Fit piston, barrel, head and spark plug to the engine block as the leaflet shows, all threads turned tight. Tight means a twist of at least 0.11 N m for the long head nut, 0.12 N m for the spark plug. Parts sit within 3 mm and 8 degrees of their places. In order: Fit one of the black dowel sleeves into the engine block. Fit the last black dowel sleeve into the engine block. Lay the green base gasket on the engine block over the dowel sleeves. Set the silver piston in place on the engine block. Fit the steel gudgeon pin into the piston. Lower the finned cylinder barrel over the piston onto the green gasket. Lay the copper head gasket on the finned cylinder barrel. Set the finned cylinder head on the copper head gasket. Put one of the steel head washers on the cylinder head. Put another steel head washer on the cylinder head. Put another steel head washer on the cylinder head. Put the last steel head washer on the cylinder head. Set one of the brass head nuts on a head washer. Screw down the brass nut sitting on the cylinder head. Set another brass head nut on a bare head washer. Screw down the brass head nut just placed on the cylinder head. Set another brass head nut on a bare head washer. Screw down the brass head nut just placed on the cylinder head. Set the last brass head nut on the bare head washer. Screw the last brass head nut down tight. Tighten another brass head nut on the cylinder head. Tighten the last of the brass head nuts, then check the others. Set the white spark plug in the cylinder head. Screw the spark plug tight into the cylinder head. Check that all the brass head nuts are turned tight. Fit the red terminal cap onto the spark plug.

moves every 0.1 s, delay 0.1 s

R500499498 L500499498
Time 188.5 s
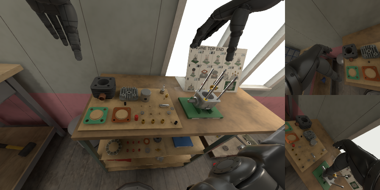C541 R555516325500600500451500587096t515488623i521606624m504606625r487607622l472604602e619520282 L456522320500600500549500413096t515512623i521394624m504394625r487393622l472396602e416500245 E470533

B500498497
B498494488
R500499499 L500499499 B497489475
B495483462
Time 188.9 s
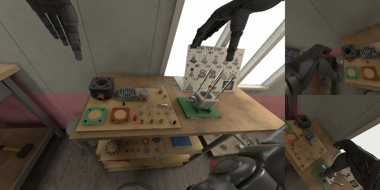C541 R555516325500600500451500587096t515488623i521606624m504606625r487607622l472604602e619520283 L457522320501600500549500413096t515512623i521394624m504394625r487393622l472396602e416500244 E470533

B493478451
B491473441
B490470433
B489467427
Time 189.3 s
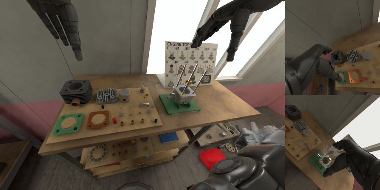C541 R555516325500600500451500587096t515488623i521606624m504606625r487607622l472604602e620520282 L457522320500600500549500413096t515512623i521394624m504394625r487393622l472396602e417500245 E470533

B488465422
B487463418
R500498498 B487463418
B487463419
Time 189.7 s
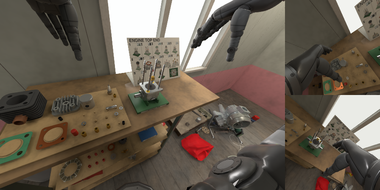C542 R555516325500600500451500587096t515488623i521606624m504606625r487607622l472604602e615520285 L457522320500600500549500413096t515512623i521394624m504394625r487393622l472396602e413500241 E470533

B488465422
B489468429
B490472438
B492475445
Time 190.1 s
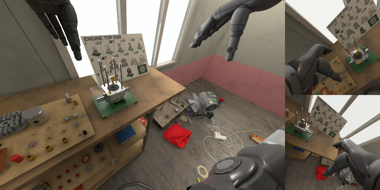C542 R554516325500600500451500587096t515488623i521606624m504606625r487607622l472604602e615520284 L456522320500600500549500413096t515512623i521394624m504394625r487393622l472396602e413500242 E470533

B494480456
B496486468
B497492481
hold
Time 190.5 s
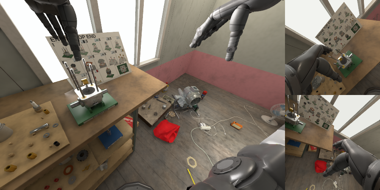C542 R554516325500600500451500587096t515488623i521606624m504606625r487607622l472604602e618520282 L456522320500600500549500413096t515512623i521394624m504394625r487393622l472396602e415500244 E470533

hold
hold
hold
hold
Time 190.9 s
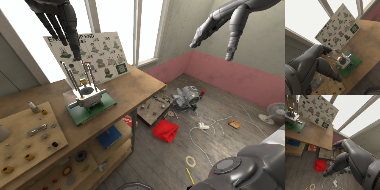C541 R554515325500600500451500587096t515488623i521606624m504606625r487607622l472604602e620520282 L456522320500600500549500413096t515512623i521394624m504394625r487393622l472396602e416500245 E470533

hold
hold
hold
hold
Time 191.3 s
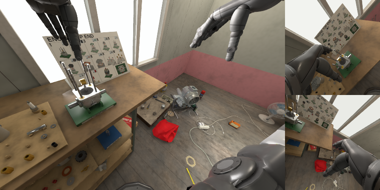C541 R555516325500600500451500587096t515488623i521606624m504606625r487607622l472604602e619520282 L456522320500600500549500413096t515512623i521394624m504394625r487393622l472396602e416500245 E470533

E511499
R500499499 E535498
E569496
E603495
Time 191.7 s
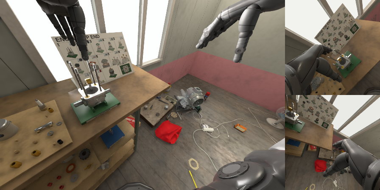C542 R565516319500600500461500592096t515488623i521606624m504606625r487607622l472604602e625520269 L467522325500600500539500408096t515512623i521394624m504394625r487393622l472396602e419500254 E477533

E628493
E640492
E636492
E617494
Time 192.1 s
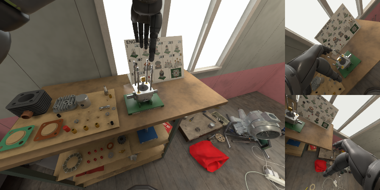C541 R601516280500600500506500600096t515488623i521606624m504606625r487607622l472604602e632520209 L515522329500600500494500400096t515512623i521394624m504394625r487393622l472396602e440501287 E504531

E586496
L499499499
hold
hold
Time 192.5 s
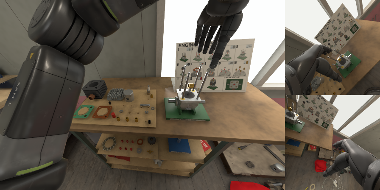C539 R613517242500600500540500592096t515488623i521606624m504606625r487607622l472604602e619521165 L551523318500600500460500408096t515512623i521394624m504394625r487393622l472396602e466502304 E524530

hold
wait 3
Rt502501500i500501499
Rt527518502i501506497m500506499r500502499
Rt554548492i503523488m500519496r499511496l498503498
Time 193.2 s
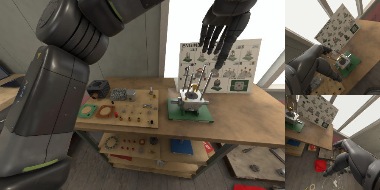C539 R614517240500600500542500591096t516488623i521606624m504606625r487607622l472604602e618521163 L552523317500600500459500409096t515512623i521394624m504394625r487393622l472396602e467502305 E525530

Rt555575473i504530481m500533488r497525488l495508495
Rt523587456i504526480m500533484r496528484l491514489
Rt488570459m501521486l491514487
Rm501510491r498510491
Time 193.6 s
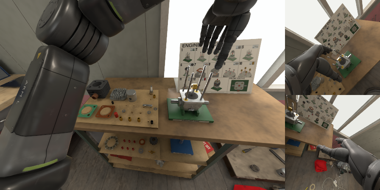C539 R614517240500600500542500591049t579578589i526638603m504644611r484635608l465615595e618521163 L552523317500600500459500409096t515512623i521394624m504394625r487393622l472396602e467502305 E525530

Rt490512493i501500499m500505494r499506495
Rt494500503i501494506m500487510r500498502
Rt492491512i502485512m500431519r502458520l501486509
Rt484485516i502481515m501396487r506409504l508444511
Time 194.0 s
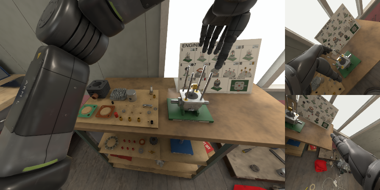C539 R614517240500600500542500591028t561600577i527638602m504647608r483641602l462618591e618521163 L552523317500600500459500409096t515512623i521394624m504394625r487393622l472396602e467502305 E525530

Rt476484513i502479513m501415449r507407457l515421482
Rt477489507i501486508m501463443r504445441l513441453
Rl510478458
Rt494494496i500495502
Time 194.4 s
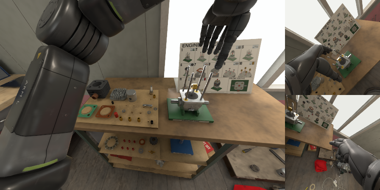C539 R614517240500600500542500591000t540586599i529615619m505540575r490536575l476538577e618521163 L552523317500600500459500409096t515512623i521394624m504394625r487393622l472396602e467502305 E525530

Rt502493497m500500497r500501494l501501494
Rt500497499r500501495l500501496
Rt499497500r500500498l500500498 Li499500500m500513500r500505501
Rr500501499l500500499 Li497500500m500539491r500528499l501515506
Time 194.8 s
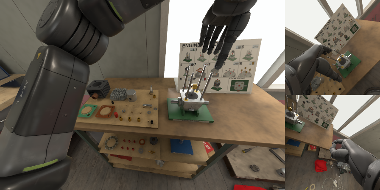C539 R614517240500600500542500591000t533579594i529610621m505540565r490537559l478537555e618521163 L552523317500600500459500409096t515512623i521394624m504394625r487393622l472396602e467502305 E525530

Li495500500m501556468r501560477l505546502
Li495500500m502545454r502557452l507562477
Lm502521461r505531448l506545454
Lr502506469l504516459
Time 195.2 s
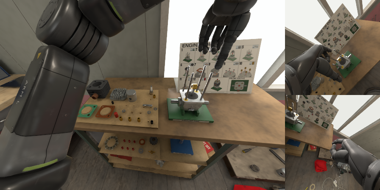C539 R614517240500600500542500591000t533578594i529610621m505540564r490538559l478537555e618521163 L552523317500600500459500409074t515512623i516395624m505452594r489453598l475445602e467502305 E525530

Lr500500490l501501482
Lr500500498
Ll501500498
Lr500500499
hold
R498500501 L496499500t500497501i500508502l500499498
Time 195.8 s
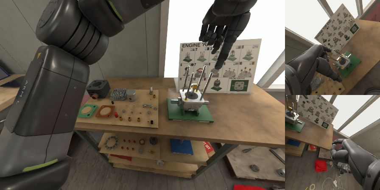C539 R614517240500600500542500591000t533578594i529610621m505540564r490538559l478537555e618521163 L552523317500600500459500409072t515512623i515395624m506457575r490460566l479461561e467502305 E525530

R495505509503499501500 L487499499499501499500t500492502i500514502
R491511520505498503500 L474499499499501497500t500489501i500516501l500500499
R487518532508497504500 L461502500498502496500t500488500i500512500
R484522541510497505500 L453507501497503495500t500490500i500510500
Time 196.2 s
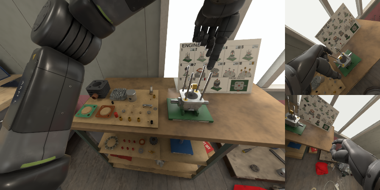C539 R611521248496600506539496592000t533578594i529610621m505540564r490538559l478537555e619523164 L543524317503600499457500410051t515500625i515412625m506457575r490460566l479461560e457503308 E525530

R483525544511496506500 L454520501495504494500t500489500i500512500
R484527545511496507500 L459532500495504493500t500488500i500511500e447528516
R485527545511496506500 L467541500495504493500t500489500i500512500e451530512
R484527546512496506500 L470544499496505493500t500490500i500505500e453535510
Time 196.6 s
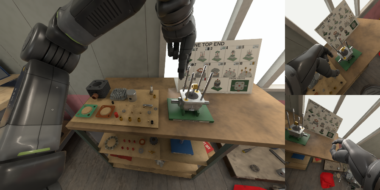C539 R605532266487597520535486593000t533578594i529610621m505540564r490538559l478537555e622526168 L528535317512599492452499412030t515487625i515426626m506457574r490460566l479461560e436514314 E525530

R484526545512496506500 L472545499496505493500t500491500i500506500e455538507
R483526545512497506500 L472545500496504493500t500491500
R483527545512497506500 L472546501495504493500t500492498i501512497m500500499r500500499l500500499
R484527545512496506500 L472545501495504493500t500499500i500501500m499500500r499500500l500499500
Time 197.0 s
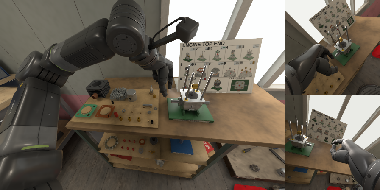C539 R599541283479593532533476591000t533578594i529610621m505540564r490538559l478537555e623525172 L519551316520597487447499415018t515477625i515432626m506457574r490460566l479461560e423525316 E525530

R485526544512496506500 L472545500495504493500t500497499i500502499l501500500
R486525543511497506500 L472546499496504493500t501485497i502512497m500500498r500500498l500500499
R487520534509497505500 L473544499496504493500t500499500i500497500m501500500r501500500l500501500
R491514524507498503500 L475540500496504494500m500500501r500500501l500500501e461524474
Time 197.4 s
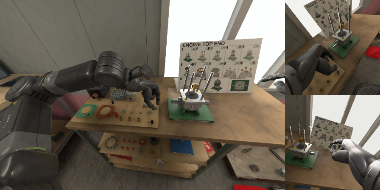C539 R593552302469584544530465589000t533578594i529610621m505540564r490538559l478537555e624519184 L507572316530593479442500419003t516467623i517441623m506457573r490460565l479461559e401544309 E525530

R495507512 L480533500497503495500
R498501504 L486523499498502496500i499497501
L492512499
hold
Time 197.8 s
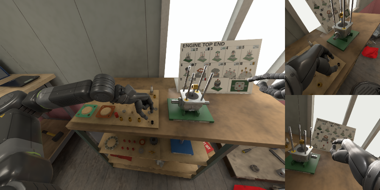C539 R591555306468582547530462588000t533578594i529610621m505540564r490538559l478537555e624519187 L502583316534590474439500420015t515474624i515432625m506457575r490460566l479461560e392550303 E525530

L500499500
hold
R500499499 L500499499
hold
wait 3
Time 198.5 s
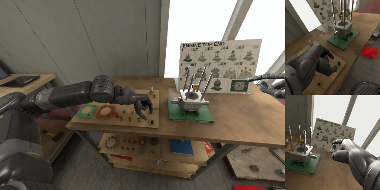C539 R592555306468582547530462587000t533578594i529610621m505540564r490538559l478537555e624519187 L501583316534590474439500420015t515474624i515432625m506457575r490460566l479461560e391550302 E525530

R499498498 L500498499
hold
hold
L499499499
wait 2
L505505495500501500500
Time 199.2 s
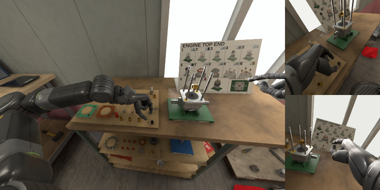C539 R591555306468582547530462587000t533578594i529610621m505540564r490538559l478537555e624519187 L501583316534590474439500420015t515474624i515432625m506457575r490460566l479461560e391550302 E525530

L510511492
L511516492
L506516495
L503516496
